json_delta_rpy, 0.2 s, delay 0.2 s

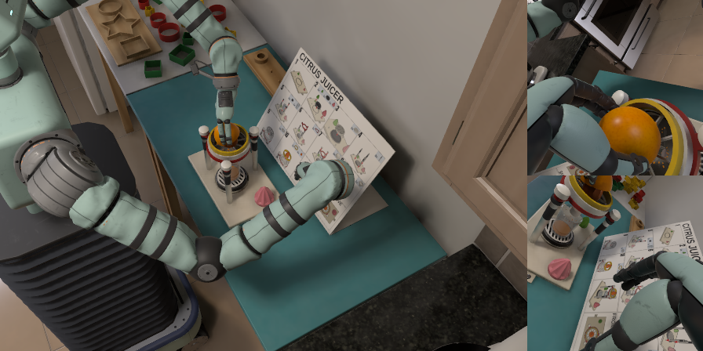R 483 -338 1034, 0 0 -100, 28 96 0, 81, tips 12 -8 104, 18 86 105, 3 86 105. L 413 -73 1017, 1 -1 -100, 42 91 0, 51, tips 14 -8 104, 18 -71 105, 4 -72 104. Base. Camera 93 -875 1999, 28 52 -81, 88 -48 -1

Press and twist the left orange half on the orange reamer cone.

{"right": {"position": {"x": 0.0, "y": -0.4, "z": -0.2}}, "left": {"position": {"x": 0.3, "y": -2.4, "z": -0.3}, "rotation": {"roll": 0.0, "pitch": 0.0, "yaw": 23.2}, "grip": 0.45, "thumb": {"thumb_x": 1.1, "thumb_y": -0.2, "thumb_z": 0.0}}}
